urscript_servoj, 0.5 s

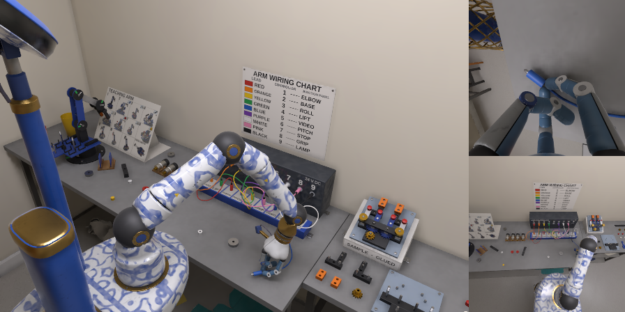R joints 19 55 -21 95 21 56 -14, 390 -223 821, -31 22 -93, 75 -54 -38, 14, tips 0 28 102, 8 1 143, -8 1 143. Torso joints 575. Base. Camera -372 -681 1841, 67 52 -53, 62 -79 1
servoj([0.3327, 0.9612, -0.3631, 1.6618, 0.3582, 0.9854, -0.2443])
rq_move(230)
set_thumb([0.000, 0.028, 0.102])
set_index([0.008, 0.001, 0.143])
set_middle([-0.008, 0.001, 0.143])
set_torso([0.575])
set_base([0.000, 0.000, 0.0000])

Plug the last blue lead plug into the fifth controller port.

servoj([0.3234, 0.9070, -0.3767, 1.6757, 0.3397, 1.0250, -0.2359])
rq_move(255)
set_index([-0.004, 0.001, 0.137])
set_middle([0.005, 0.000, 0.136])
set_base([0.000, 0.000, 0.0002])
